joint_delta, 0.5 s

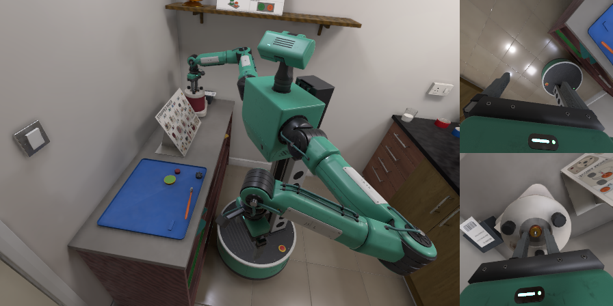R joints 70 114 -86 80 -79 77 15, 218 -850 205, 0 0 -100, 77 64 0, 32. L joints 9 87 7 126 97 -105 37, 390 447 314, 0 0 -100, 0 -100 0, 110. Torso joints 660. Base. Camera 598 732 900, -32 -71 -63, -93 36 7

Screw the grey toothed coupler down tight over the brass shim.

R499517642626477623422500 L501503497500501503500500 B500500500
